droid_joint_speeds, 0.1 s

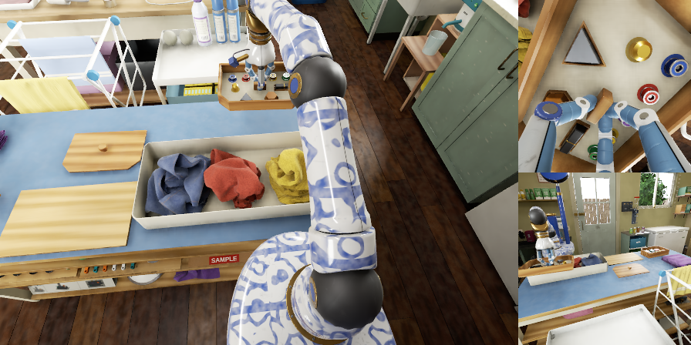R joints 1 56 21 41 -18 81 13, 695 75 201, 7 1 -100, 100 0 7, 7, tips 0 -19 146, 2 6 145, -8 6 143. Torso joints 526. Base. Camera 10 144 737, 54 -5 -84, -10 -100 0

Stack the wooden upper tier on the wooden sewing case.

[-0.10, -0.45, 0.21, 0.90, 0.00, -0.34, 0.48, 0.87, 0.000, 0.000, 0.000, 0.000, 0.000, 0.000, 0.000, 0.000, 0.000, 0.002, 0.000, 0.000, 0.00]
